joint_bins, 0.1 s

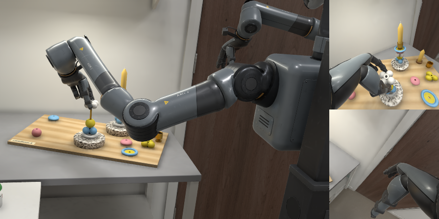R joints 101 38 -65 96 -110 93 -103, 498 86 1091, 0 0 -100, 100 0 0, 96, tips 17 -13 122, 29 106 123, 6 107 125, -18 107 121. L joints -10 63 42 86 92 -92 -12, 407 605 962, -7 -41 -91, -100 5 6, 19, tips 17 -21 123, 26 -70 125, 6 -44 66, -13 -42 58. Torso joints 606. Base. Camera -884 686 1382, 92 -25 -31, -22 -97 11

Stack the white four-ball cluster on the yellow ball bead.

128 128 128 128 128 128 128 255 128 128 128 128 128 128 128 128 128 128 128 128 128 124 125 127 126 132 124 12 128 128 128 128 128 128 128 128 128 128 128 128 128 128 128 128
